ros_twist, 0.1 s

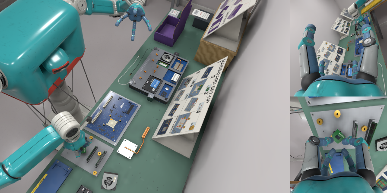R 366 -278 59, -1 0 -100, 58 -82 0, 32, tips 0 -26 121, 20 0 120, 0 20 120, -20 0 120. L 381 231 314, 31 -95 -7, -95 -31 5, 126, tips 0 73 123, 73 0 123, 0 -73 123, -73 0 123. Base. Camera 662 -440 866, -14 53 -84, 92 37 8

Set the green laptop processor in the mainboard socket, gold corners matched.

right_twist: {linear: {x: 0.002, y: 0.004, z: -0.025}, angular: {x: 0.00, y: 0.00, z: 0.00}}
right_gripper: {position: 0.045}
right_thumb: {thumb_x: 0.000, thumb_y: 0.000, thumb_z: 0.000}
right_index: {index_x: 0.000, index_y: 0.000, index_z: 0.000}
right_middle: {middle_x: 0.000, middle_y: 0.000, middle_z: 0.000}
right_ring: {ring_x: 0.000, ring_y: 0.000, ring_z: 0.000}
left_twist: {linear: {x: 0.000, y: 0.000, z: 0.000}, angular: {x: 0.00, y: 0.00, z: 0.00}}
left_gripper: {position: 0.126}
left_thumb: {thumb_x: 0.000, thumb_y: 0.000, thumb_z: 0.000}
left_index: {index_x: 0.000, index_y: 0.000, index_z: 0.000}
left_middle: {middle_x: 0.000, middle_y: 0.000, middle_z: 0.000}
left_ring: {ring_x: 0.000, ring_y: 0.000, ring_z: 0.000}
cmd_vel: {linear: {x: 0.000, y: 0.000}, angular: {z: 0.00}}
